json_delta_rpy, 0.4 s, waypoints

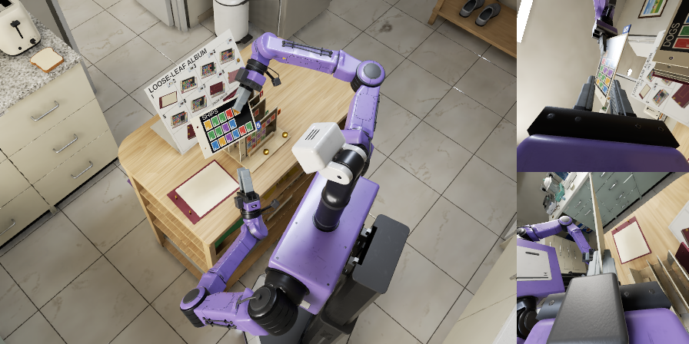R 468 -274 325, 5 84 -54, 79 -37 -49, 7. L 367 -140 187, 51 -54 67, 57 -37 -73, 30. Base. Camera 19 495 1453, 21 -45 -87, -88 -47 3

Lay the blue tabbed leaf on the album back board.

{"right": {"position": {"x": 15.5, "y": 77.5, "z": -17.7}, "rotation": {"roll": 5.5, "pitch": 13.8, "yaw": -5.1}, "grip": 0.00}, "base": {"forward": 0.2, "left": 0.0, "turn_left": 0.0}}
